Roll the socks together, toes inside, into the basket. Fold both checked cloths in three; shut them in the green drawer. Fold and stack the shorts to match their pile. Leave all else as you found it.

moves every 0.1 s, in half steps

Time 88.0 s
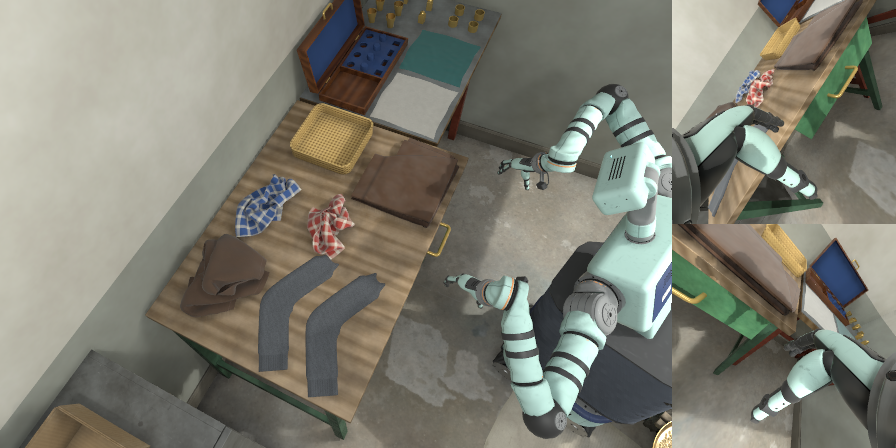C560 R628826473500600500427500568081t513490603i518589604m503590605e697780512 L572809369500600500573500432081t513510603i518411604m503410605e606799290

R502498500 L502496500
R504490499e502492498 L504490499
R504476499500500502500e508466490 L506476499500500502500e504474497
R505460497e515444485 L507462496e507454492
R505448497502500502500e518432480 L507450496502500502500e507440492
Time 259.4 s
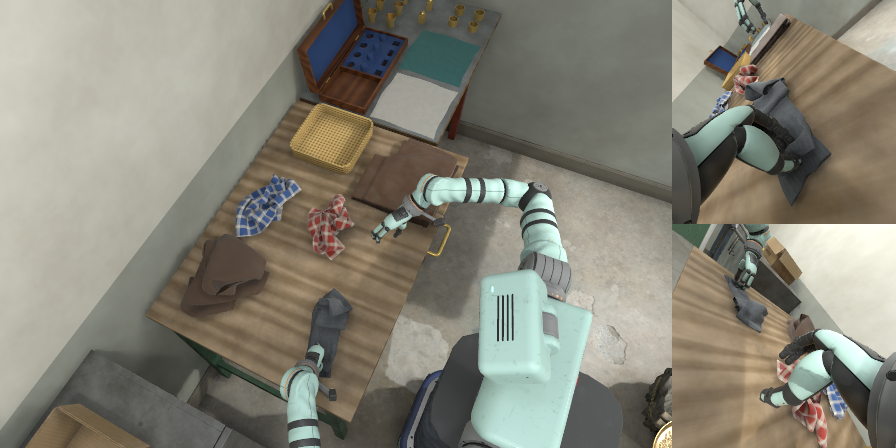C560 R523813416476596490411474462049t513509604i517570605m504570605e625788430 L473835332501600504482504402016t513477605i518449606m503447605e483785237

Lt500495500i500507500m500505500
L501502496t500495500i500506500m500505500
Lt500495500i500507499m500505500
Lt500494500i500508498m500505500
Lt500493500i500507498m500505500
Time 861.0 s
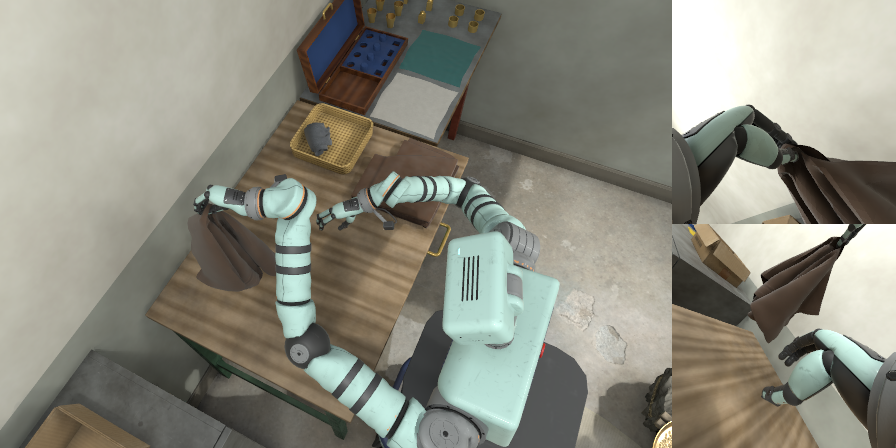C560 R484784408455589494412454487044t512511604i518568605m503567605e582794440 L423710380429570504570571496000t511470605i518459605m504456607e476738315

R490502441499518504500 L504490499500490502500
R488500441498518502500 L502492500500490500500
R486502442500518500500 L502490500500490500500
R483502440500516500500 L504490499500490500500
R483500440500516500500 L504490499500490500500
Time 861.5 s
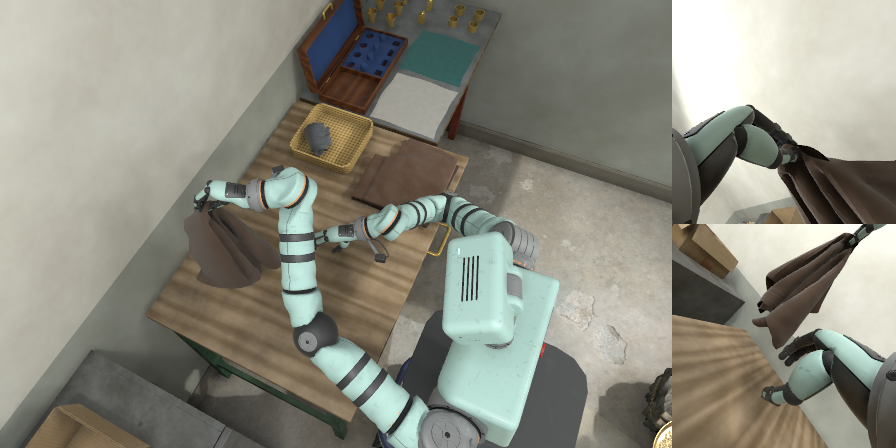C560 R479786393453588501412453503044t512511604i518568605m503567605e568800432 L423708381429571497570571502000t511470605i518459605m504456607e481734319

R483500440500516500500 L502492500502490500500
R484502442500516500500 L502492502502492502500
R483502446502514500500 L502492500500492502500
R483502450502512500500 L504492499500492500500
R487500460500512500500 L504494499500494500500
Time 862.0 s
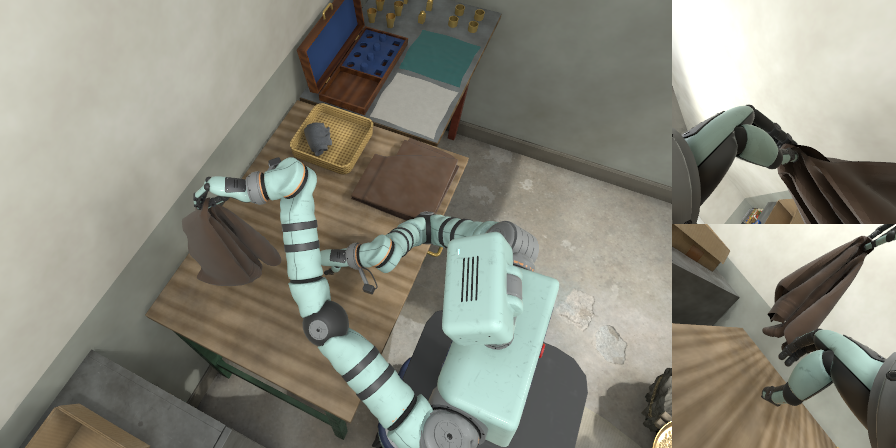C560 R474787379454588508413453515044t512511604i518568605m503567605e552805418 L423707382430571492570571509000t511470605i518459605m504456607e486730324

R490498471500508502500 L504492497500496500500
R495498485
R501498494500500500500
hold
hold
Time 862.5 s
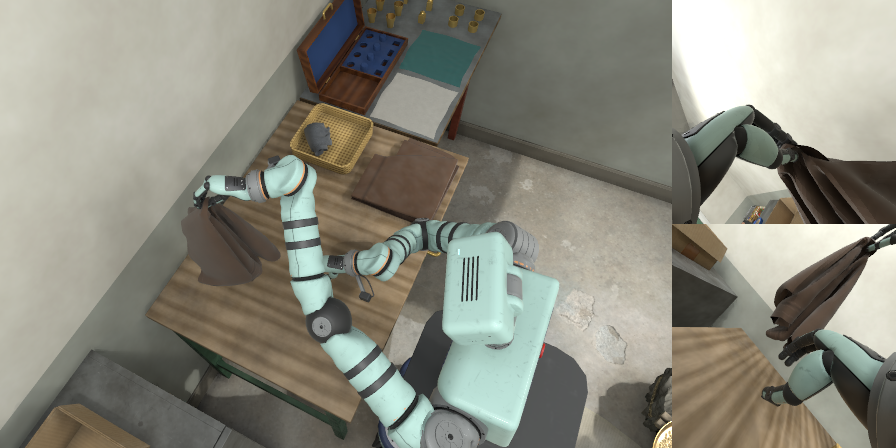C560 R473787376454588509414453517044t512511604i518568605m503567605e549806414 L423707382430571491570571509000t511470605i518459605m504456607e487729325

hold
hold
hold
hold
hold
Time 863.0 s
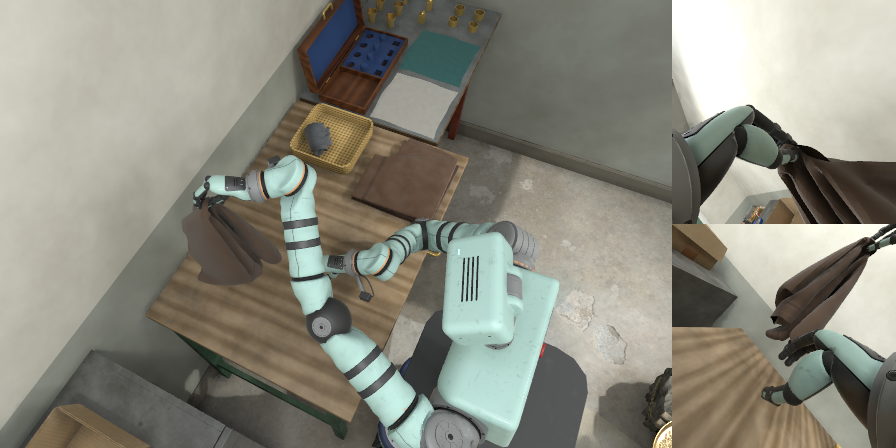C560 R473787376454588509414453517044t512511604i518568605m503567605e549806414 L423707382430571491570571509000t511470605i518459605m504456607e487729325

hold
hold
hold
hold
hold
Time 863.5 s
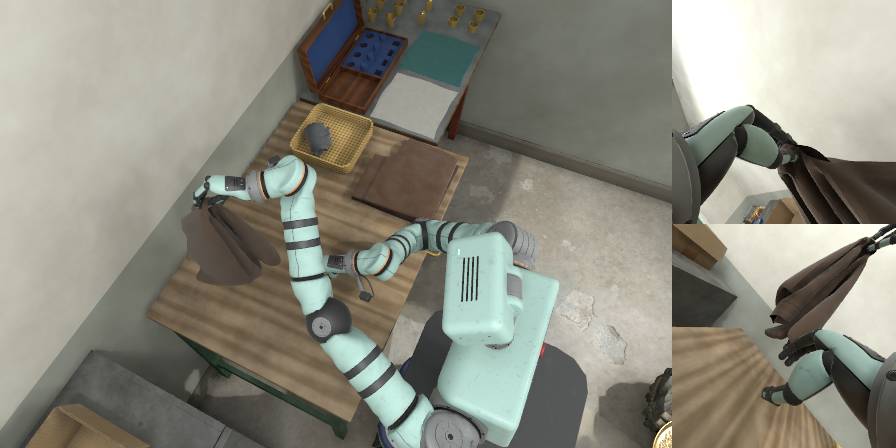C560 R473787376454588509414453517044t512511604i518568605m503567605e549806414 L423707382430571491570571509000t511470605i518459605m504456607e487729325

hold
hold
hold
hold
hold
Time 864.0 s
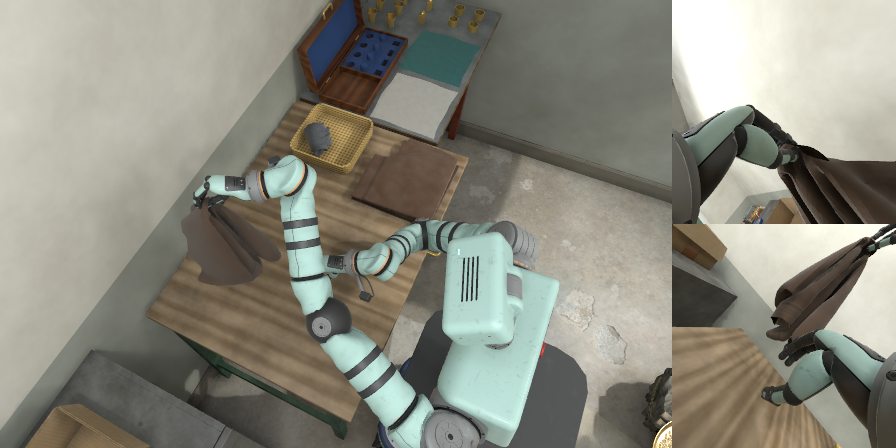C560 R473787376454588509414453517044t512511604i518568605m503567605e549806414 L423707382430571491570571509000t511470605i518459605m504456607e487729325

hold
hold
hold
hold
hold
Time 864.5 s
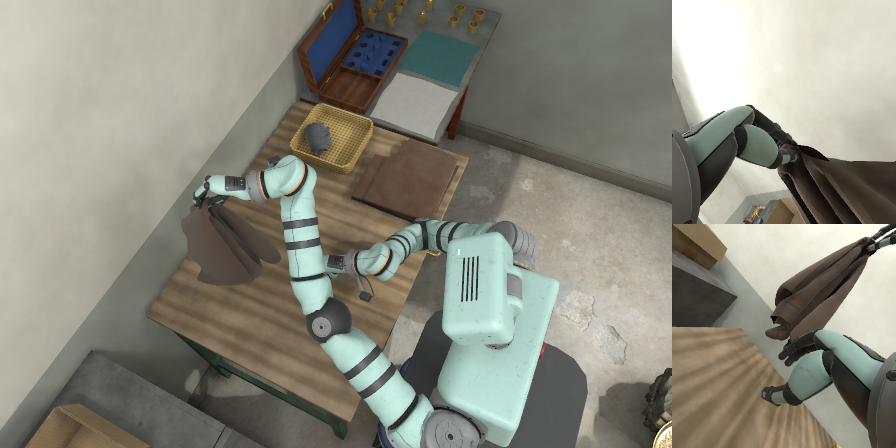C560 R473787376454588509414453517044t512511604i518568605m503567605e549806414 L423707382430571491570571509000t511470605i518459605m504456607e487729325

hold
hold
hold
hold
hold
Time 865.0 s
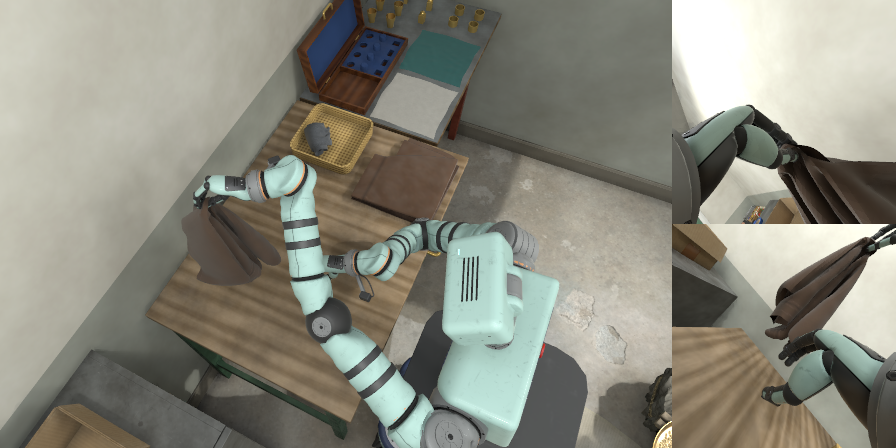C560 R473787376454588509414453517044t512511604i518568605m503567605e549806414 L423707382430571491570571509000t511470605i518459605m504456607e487729325

hold
hold
hold
hold
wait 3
R502498498 L505494495
